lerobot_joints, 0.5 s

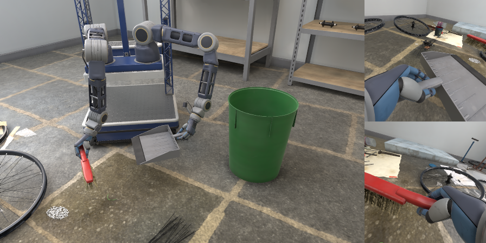R joints -11 83 -8 104 39 -45 62, 693 -190 219, 50 15 -85, 24 -97 -3, 0, tips 13 34 102, 18 44 104, 4 39 102, -10 38 100. L joints 68 90 22 96 62 28 -96, 556 279 220, -6 -78 -62, -96 -12 25, 11, tips 13 -28 104, 17 -57 105, 3 -46 106, -10 -47 102. Torso joints 148. Camera 1801 205 1026, -86 7 -50, 9 100 -2
{"right_j1.pos": -10.8, "right_j2.pos": 83.1, "right_j3.pos": -8.3, "right_j4.pos": 104.1, "right_j5.pos": 38.6, "right_j6.pos": -45.1, "right_j7.pos": 62.4, "right_grip.pos": 0, "right_thumb_x.pos": 13.1, "right_thumb_y.pos": 33.8, "right_thumb_z.pos": 102.4, "right_index_x.pos": 17.8, "right_index_y.pos": 44.4, "right_index_z.pos": 103.9, "right_middle_x.pos": 3.6, "right_middle_y.pos": 38.6, "right_middle_z.pos": 101.7, "right_ring_x.pos": -9.8, "right_ring_y.pos": 38.3, "right_ring_z.pos": 100.0, "left_j1.pos": 67.6, "left_j2.pos": 90.0, "left_j3.pos": 21.9, "left_j4.pos": 96.0, "left_j5.pos": 61.9, "left_j6.pos": 27.6, "left_j7.pos": -96.4, "left_grip.pos": 13, "left_thumb_x.pos": 13.3, "left_thumb_y.pos": -28.0, "left_thumb_z.pos": 104.0, "left_index_x.pos": 17.5, "left_index_y.pos": -56.6, "left_index_z.pos": 104.5, "left_middle_x.pos": 3.1, "left_middle_y.pos": -45.8, "left_middle_z.pos": 105.6, "left_ring_x.pos": -10.3, "left_ring_y.pos": -46.8, "left_ring_z.pos": 102.4, "t1.pos": 147.9}

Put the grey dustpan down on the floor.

{"right_j1.pos": -10.6, "right_j2.pos": 82.4, "right_j3.pos": -8.0, "right_j4.pos": 104.9, "right_j5.pos": 38.3, "right_j6.pos": -45.7, "right_j7.pos": 62.6, "right_grip.pos": 0, "right_thumb_x.pos": 17.2, "right_thumb_y.pos": 53.5, "right_thumb_z.pos": 93.5, "right_index_x.pos": 15.8, "right_index_y.pos": 25.5, "right_index_z.pos": 94.0, "right_middle_x.pos": 3.6, "right_middle_y.pos": 38.2, "right_middle_z.pos": 101.4, "right_ring_x.pos": -9.9, "right_ring_y.pos": 38.5, "right_ring_z.pos": 100.1, "left_j1.pos": 67.6, "left_j2.pos": 89.3, "left_j3.pos": 21.7, "left_j4.pos": 96.5, "left_j5.pos": 61.6, "left_j6.pos": 28.4, "left_j7.pos": -95.5, "left_grip.pos": 0, "left_thumb_x.pos": 17.0, "left_thumb_y.pos": -54.5, "left_thumb_z.pos": 91.7, "left_index_x.pos": 17.2, "left_index_y.pos": -35.3, "left_index_z.pos": 95.7, "left_middle_x.pos": 3.8, "left_middle_y.pos": -41.2, "left_middle_z.pos": 103.4, "left_ring_x.pos": -10.3, "left_ring_y.pos": -46.3, "left_ring_z.pos": 102.3, "t1.pos": 133.1}
